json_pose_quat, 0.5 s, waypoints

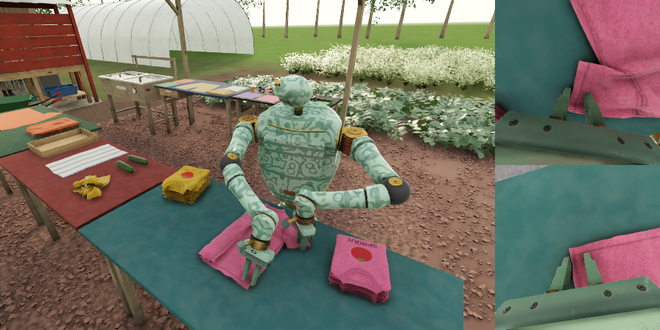R 658 1 17, 44 -10 -89, -21 -98 0, 25. L 425 125 14, 0 -1 -100, -81 -58 1, 26. Base. Camera 1199 248 786, -80 -36 -48, -40 92 -2
{"right": {"position": [0.658, 0.001, 0.017], "rotation": [0.027, 0.967, -0.104, 0.232], "gripper": 0.025}, "left": {"position": [0.425, 0.125, 0.014], "rotation": [0.006, 0.889, -0.458, 0.001], "gripper": 0.026}, "base": [0.000, 0.000, 0.000]}

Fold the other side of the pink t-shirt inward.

{"right": {"position": [0.657, -0.006, 0.012], "rotation": [0.027, 0.967, -0.103, 0.232], "gripper": 0.010}, "left": {"position": [0.419, 0.122, 0.012], "rotation": [0.007, 0.889, -0.458, 0.002], "gripper": 0.011}}
